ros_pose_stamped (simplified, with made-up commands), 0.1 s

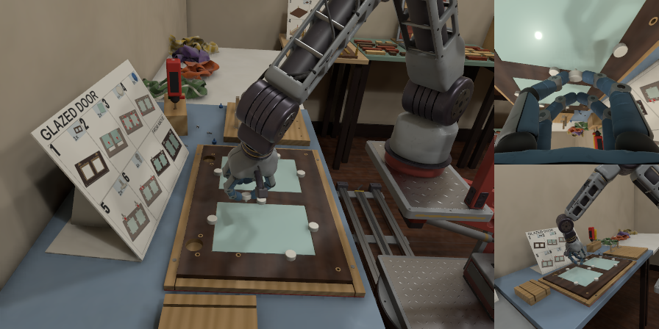R 780 238 904, 10 -43 -90, 97 23 0, 16, tips 18 -17 146, 18 15 147, -18 6 143, -18 -7 143. Base. Camera 800 875 1356, -3 -85 -53, -100 0 5
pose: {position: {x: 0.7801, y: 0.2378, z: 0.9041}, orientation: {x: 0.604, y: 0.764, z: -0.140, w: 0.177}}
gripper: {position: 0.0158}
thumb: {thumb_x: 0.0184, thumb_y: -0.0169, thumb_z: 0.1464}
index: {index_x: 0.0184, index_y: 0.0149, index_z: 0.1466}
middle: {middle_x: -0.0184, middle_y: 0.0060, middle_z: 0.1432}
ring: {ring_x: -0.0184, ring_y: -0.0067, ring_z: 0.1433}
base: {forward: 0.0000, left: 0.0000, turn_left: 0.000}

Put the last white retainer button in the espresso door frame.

pose: {position: {x: 0.7850, y: 0.2944, z: 0.9035}, orientation: {x: 0.585, y: 0.768, z: -0.159, w: 0.209}}
gripper: {position: 0.0009}
thumb: {thumb_x: 0.0184, thumb_y: -0.0081, thumb_z: 0.1435}
index: {index_x: 0.0184, index_y: 0.0010, index_z: 0.1415}
middle: {middle_x: -0.0184, middle_y: 0.0018, middle_z: 0.1416}
ring: {ring_x: -0.0184, ring_y: -0.0027, ring_z: 0.1416}
base: {forward: 0.0000, left: 0.0001, turn_left: 0.000}
